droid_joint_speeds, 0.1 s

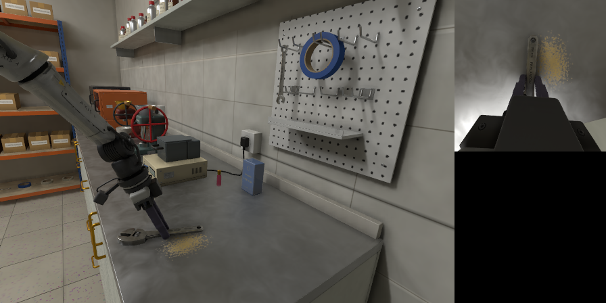R joints -26 -10 46 103 -34 29 73, 368 109 14, 37 -12 -92, -30 -95 0, 21. Camera 198 -399 374, 55 79 -27, 83 -56 4

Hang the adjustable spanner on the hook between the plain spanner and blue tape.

[0.00, 0.00, 0.00, 0.00, 0.00, 0.00, 0.00, 1.00]
